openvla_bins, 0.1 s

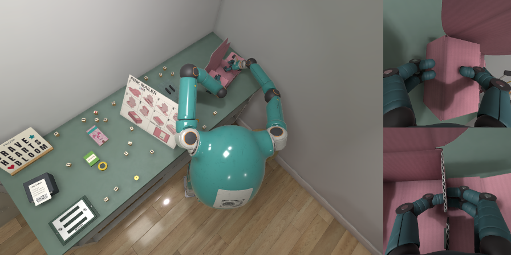R 256 -464 1687, -64 -12 76, 59 -71 39, 0, tips 0 -10 128, 12 5 129, -12 5 131. L 142 -315 1538, -15 -44 89, 52 -80 -31, 41, tips 0 30 129, 12 -28 131, -12 -28 131. Base. Camera 2133, 12 -40 -91

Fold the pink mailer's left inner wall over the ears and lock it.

128 128 128 128 128 128 0 128 128 128 128 128 128 128 128 128 128 127 129 116 120 130 84 128 128 128 128 128 128 128 128 128 128 128 128
